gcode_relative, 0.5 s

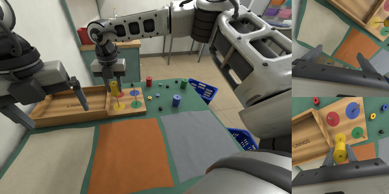R 497 -95 127, 0 0 -100, -42 -91 0, 35. L 370 70 195, 0 0 -100, 0 -100 0, 110. Base. Head -28 42. Camera 114 -39 410, 66 -35 -67, -47 -88 0

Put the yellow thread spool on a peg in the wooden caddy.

T1 G91 G1 X0.1 Y-0.1 Z-11.8 A0.0 B0.0 C0.0 S24.8
